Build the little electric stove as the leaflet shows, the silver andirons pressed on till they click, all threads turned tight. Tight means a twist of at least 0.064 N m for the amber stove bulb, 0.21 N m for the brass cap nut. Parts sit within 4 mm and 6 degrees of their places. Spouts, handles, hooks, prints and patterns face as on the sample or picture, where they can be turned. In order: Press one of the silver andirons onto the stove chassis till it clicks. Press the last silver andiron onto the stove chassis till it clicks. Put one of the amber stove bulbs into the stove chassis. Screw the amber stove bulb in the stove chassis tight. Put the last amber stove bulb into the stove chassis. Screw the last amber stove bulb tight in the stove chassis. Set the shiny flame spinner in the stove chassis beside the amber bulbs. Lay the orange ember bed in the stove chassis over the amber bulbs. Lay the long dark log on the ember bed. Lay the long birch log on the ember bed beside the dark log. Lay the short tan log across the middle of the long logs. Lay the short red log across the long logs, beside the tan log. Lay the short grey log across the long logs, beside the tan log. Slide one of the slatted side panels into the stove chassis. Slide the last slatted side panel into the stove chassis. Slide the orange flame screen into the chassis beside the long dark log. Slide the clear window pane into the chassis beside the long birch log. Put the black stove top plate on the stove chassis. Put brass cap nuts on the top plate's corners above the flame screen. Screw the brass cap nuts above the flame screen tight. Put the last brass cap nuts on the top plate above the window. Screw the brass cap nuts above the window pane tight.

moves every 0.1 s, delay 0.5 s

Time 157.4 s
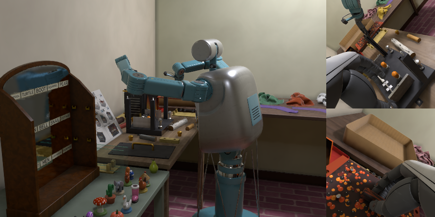C513 R521617879483598506533500594009t515535624i524558626m506559625e587563880 L460601777500600499452499413052t515486624i524420625m507420625e467572693

R466482461499483500500e472486482
R462492461500484500500e468491482
R460500462500485501500e466495481
R460506463500486501500e466499481
R460510464500485501500e467503481
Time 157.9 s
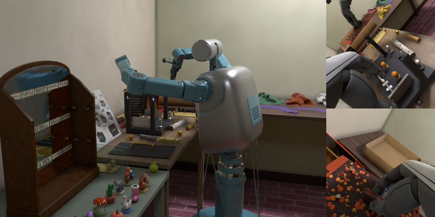C513 R512594864483598502508499600009t515535624i524558626m506559625e582547872 L460601777500600499452499413052t515486624i524420625m507420625e467572693

R461515465500483500500e469507483
R463518466500480500500e472514488
R469519471500478501500
R476521477499477501500
R484522484499477501500
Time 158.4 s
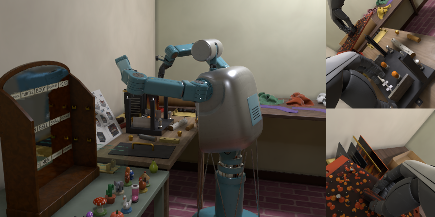C513 R493591844483598497480500598009t515535624i524558626m506559625e566543863 L460601777500600499452499413052t515486624i524420625m507420625e467572693

R490523488500476501500
R496523493500476500500
R500523496500477500500
R502524498499477500500e511516517
R503526499499477500500e511517516
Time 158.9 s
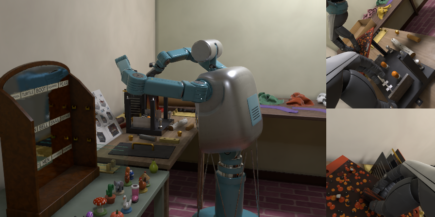C513 R476600827485599491447500585009t515535624i524558626m506559625e553549857 L460601777500600499452499413052t515486624i524420625m507420625e467572693

R503529499500478500500e509518514
R502530498500480501500
R501526499500486500500
R501520500500493500500
R501514500
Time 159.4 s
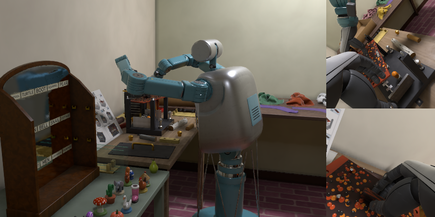C513 R474613823491599486417500555009t515535624i524558626m506559625e555558864 L460601777500600499452500413052t515486624i524420625m507420625e467572693

R500510499
hold
R500501500
hold
hold
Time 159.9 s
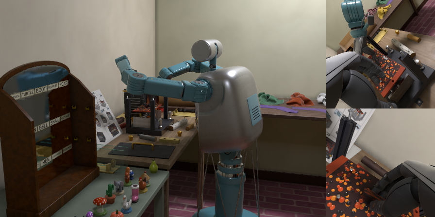C513 R475626822495599484404500529009t515535624i524558626m506559625e557567869 L460601777500600499452500413052t515486624i524420625m507420625e467572693

hold
R500501499500501501500
R500503499500502502500
R501505499500502501500
R501505500501502501500
R500503500
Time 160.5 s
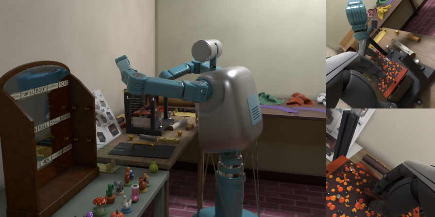C513 R475629822495598483404500529009t515535624i524558626m506559625e557569869 L460601777500600499452500413052t515486624i524420625m507420625e467572693

R500501500500500500500
hold
hold
Rt502515495i498490496
R500500500
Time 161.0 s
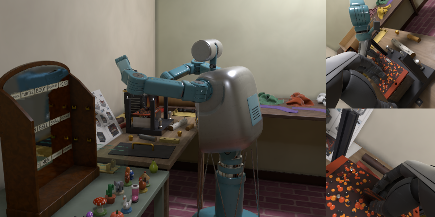C513 R475631822493598484405498531009t515535624i524558626m506559625e557570869 L460601777500600499452500413052t515486624i524420625m507420625e467572693

R500500501500501500500
R500502501
R500504500
R500505500
R500505500
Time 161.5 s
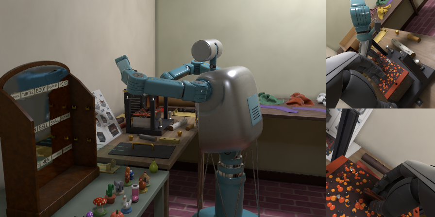C513 R475631822493598484405498531009t515535624i524558625m506559625e557570869 L460601777500600499452500413052t515486624i524420625m507420625e467572693

R500505500
R500502500
hold
hold
Rt501508498i499495499m500497499
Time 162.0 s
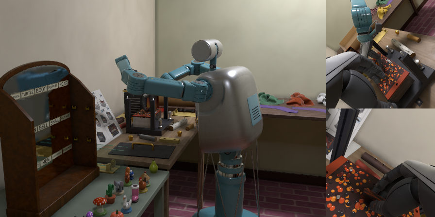C513 R475633822493598484405498532009t515535624i524558625m506559625e557571869 L460601777500600499452500413052t515486624i524420625m507420625e467572693

Rt500499500i500499500m500499500
Ri500501500m500501500
Rt500499500i500502500m500502500
Rt500499500i500502500m500503500
Rt500498500i500503500m500503500
Rt500496500i500504500m500503500
Ri500504500
R500500500
Rm500501500
R500496500t501497500i500504500m500504500
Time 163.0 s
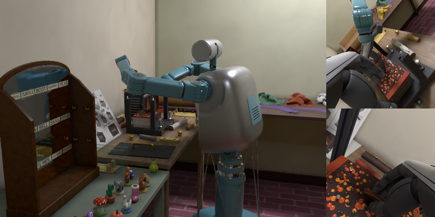C513 R475634822493598484405498532014t514532624i524560626m506562625e556572869 L460601777500600499452500413052t515486624i524420625m507420625e467572693

R500488500e501489498
R502479507501497500500e508485502
R506475520502491499500
R511475533503486499500t500502500i499498499m500498500
R513477542503482499500t500506499i499496499
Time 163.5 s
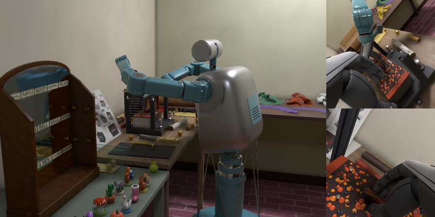C513 R475634822493598484405498532021t514529624i524565626m506565625e556572869 L460601777500600499452500413052t515486624i524420625m507420625e467572693

R515477544504479499500t500503500i500497500
R514473543504478499500i500500501
R516472540505478500500t500506498i500498499m500497499
R521473537505479500500t500499500i500499500m500500501
R528480536504480500500t500505499i500496499m500498499e526503508
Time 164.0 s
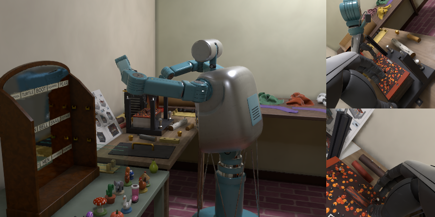C513 R478623832496599486402498518025t515527624i524567625m506567625e564567873 L460601777500600499452500413052t515486624i524420625m507420625e467572693

R535489536503482500500t501509498i499494499m500496499e531504508
R539497535503485500500t500498501i500501500m500499500
R540502533503486500500t500502500i500499500m500497500
R539506531503487500500t499494502i501503501m500501501
R538509530503488500500
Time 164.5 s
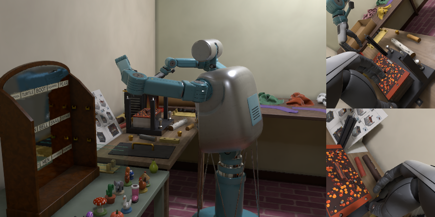C513 R487610853500600493402498481018t515531623i524564625m506565625e579568879 L460601777500600499452500413052t515486624i524420625m507420625e467572693

R532509525502490500500
R522510517501493500500t500498500
R511509509
R504505504501499499500
hold
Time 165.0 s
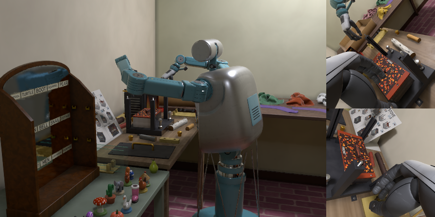C513 R507610871500600498410499456014t515533624i524562625m506562625e596572883 L460601777500600499452500413052t515486624i524420625m507420625e467572693

hold
hold
B501498499
B503491497
R500501500 B506482495
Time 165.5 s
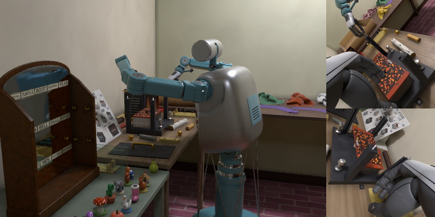C513 R515613878500600500414500448018t515530624i524563625m506563625e604576884 L460601777500600499452500412052t515486624i524420625m507420625e467572693

B509472493
B513462490
B516454488
B518448487
B519443485
B520439484
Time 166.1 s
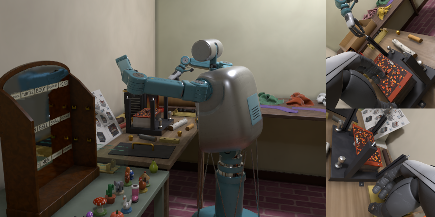C513 R517613882500600500414500449018t515530624i524563625m506563625e605576887 L461601781500600500451500413052t515486624i524420625m507420625e468572698

B521437483
B521436483
B521437483
B520439484
B519442485
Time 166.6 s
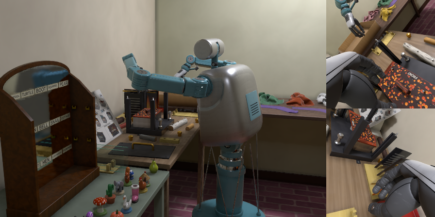C513 R528613912500600500412500453018t515530624i524563625m506563625e617576913 L468601814500600499447500415052t515486624i524420625m507420625e471572730

B518447486
B516454487
B513461490
B510469492
B507479494
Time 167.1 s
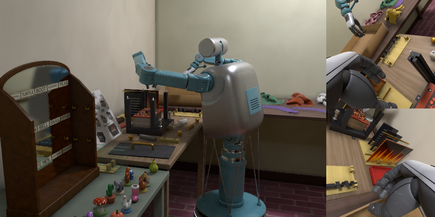C513 R547614951500600500409500459018t515530624i524563625m506563625e636576947 L480601858500600499442499419052t515486624i524420625m507420625e478572774

B504489497
hold
hold
hold
hold
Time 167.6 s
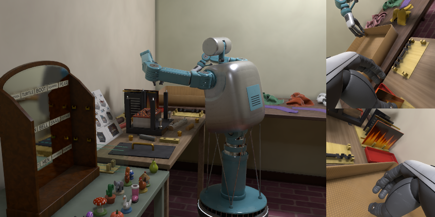C513 R561614978500600500407500463018t515530624i524563625m506563625e650576970 L490601888500600499438499421052t515486624i524420625m507420625e484572804

hold
hold
L495495497499497500500
L488490494499493500500
L475491488498485501500
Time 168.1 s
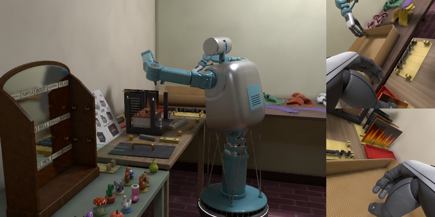C513 R563613981500600500407500464018t515530624i524563625m506563625e651576972 L491601891500600499438500422052t515486624i524420625m507420625e485572807

L464496482496478502500
L458499478495474502500
L456501476495473502500e502494480
L456503474495473502500e503495479
L457504471495473501500e503498480
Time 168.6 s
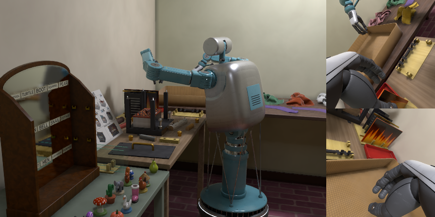C513 R563614981500600500407500464018t515530624i524563625m506563625e651576972 L488599889500600498443499418052t515486624i524420625m507420625e485571806

L459504467495473501500e503500480
L462505463495474501500e503500480
L467507460495476501500e505501476
L470509458496477500500e505503476
L471517461496476499500e504506480
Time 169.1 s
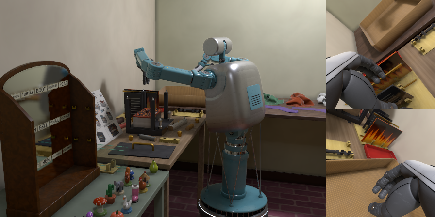C513 R563614981500600500407500464018t515530624i524563625m506563625e651576972 L466599877500599489487489401052t515486624i524420625m507420625e486569796

L470527467495474498500e503508486
L469535474495473497500
L469538480496473497500
L469541485496473497500
L470543488496473497500
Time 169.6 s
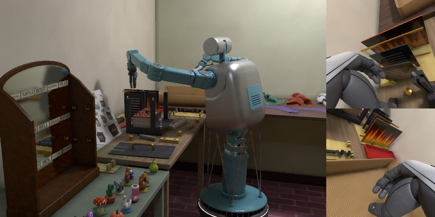C513 R563613981500600500407500464018t515530624i524563625m506563625e651576972 L449603856507598483531482407052t515486624i524420625m507420625e488569785

L471543490497474497500
L473543490497475497500
L475542491497477497500e494512524
L477540492497480498500e495512526
L485532495498487499500
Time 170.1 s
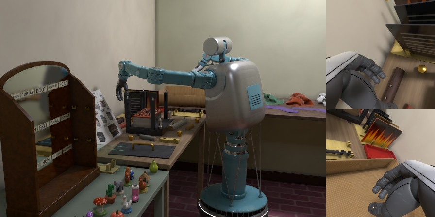C513 R563613981500600500407500464018t515530624i524563625m506563625e651576972 L433622844522596482569472434052t515486624i524420625m507420625e488574783

L493524498499494500500
L498512499
L500504500
L500500500500500500500
hold
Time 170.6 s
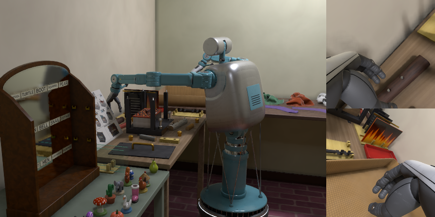C513 R563613981500600500407500464018t515530624i524563625m506563625e651576972 L421643839534593488588464468052t515486624i524420625m507420625e485581794

hold
hold
L499505501
L499512502t500496500i500503500m500503500
L499517502i499501500m500501500
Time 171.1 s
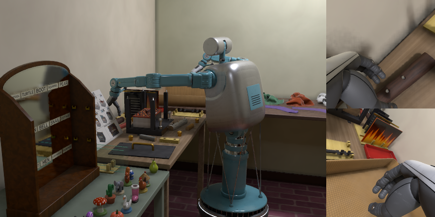C513 R563613981500600500407500464018t515530624i524563625m506563625e651576972 L420648839534593489589464471052t515486624i524420625m507420625e485584797

L499518500t500491499i499504499m500504499
L500517500t499500500i500501500m499500500
L500515500t500494500i500504500m500504500
L500509500t500502500i500501500m500501500
Lt500496500i500502500m500502500
Lt500503500i501500500
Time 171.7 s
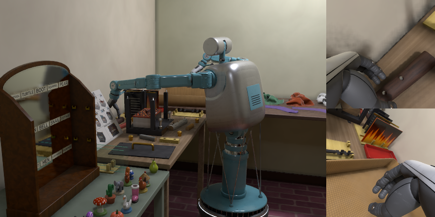C513 R563614981500600500407500464018t515530624i524563625m506563625e651576972 L419653839534593489589464471047t515483624i524421625m507421625e485586799

Lt500499500i500502500m500502500
Lt500496500i500504500m500504500
Lt500496500i500505500m500504500
Lt500496500i500504500m500504500
Lt500501500i500499500m500504500
Lt500498500i500501500m500501500
Lt501490498i499504499m500503499
